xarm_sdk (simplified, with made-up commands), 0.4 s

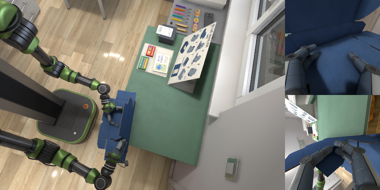R 659 -83 904, 16 80 -57, 6 -59 -81, 4, tips 0 -8 143, 12 13 147, -12 14 147. L 589 53 780, 88 -37 -29, -41 -91 -10, 76, tips 0 48 145, 12 -48 147, -12 -44 147. Base. Camera 738 -101 1995, -5 28 -96, 95 30 3
right.set_servo_cartesian([659.1, -83.1, 904.4, -125.4, -8.0, -5.6])
right.set_gripper_position(29)
right.move_thumb(0.0, -8.2, 142.9)
right.move_index(11.5, 12.9, 146.8)
right.move_middle(-11.5, 13.6, 146.8)
left.set_servo_cartesian([588.6, 53.3, 779.7, -161.9, -72.2, -41.5])
left.set_gripper_position(515)
left.move_thumb(0.0, 47.7, 145.2)
left.move_index(11.5, -47.6, 146.8)
left.move_middle(-11.5, -43.8, 146.9)
base.move(0.0, 0.0, 0.0)

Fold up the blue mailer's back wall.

right.set_servo_cartesian([602.6, -75.8, 893.4, -133.2, -21.6, -0.8])
right.set_gripper_position(94)
right.move_thumb(0.0, -21.9, 147.5)
right.move_index(11.5, 12.5, 146.4)
right.move_middle(-11.5, 7.5, 144.9)
left.set_servo_cartesian([585.9, 52.2, 772.0, -161.4, -71.0, -42.4])
left.set_gripper_position(584)
left.move_thumb(0.0, 58.2, 145.5)
left.move_index(11.5, -48.5, 147.0)
left.move_middle(-11.5, -44.6, 146.9)
base.move(0.0, 0.2, 0.0)
